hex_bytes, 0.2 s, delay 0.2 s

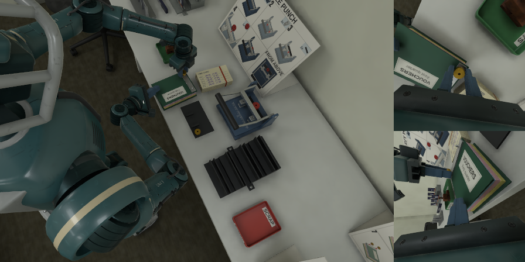R -116 889 542, 54 37 76, 15 84 -52, 0. L -9 885 625, 0 100 1, 65 0 76, 24. Base. Camera 1745, 5 93 38, 100 -5 0

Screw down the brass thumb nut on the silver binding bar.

800800800800800800FF97FF80180480F7F7D33D43800800800
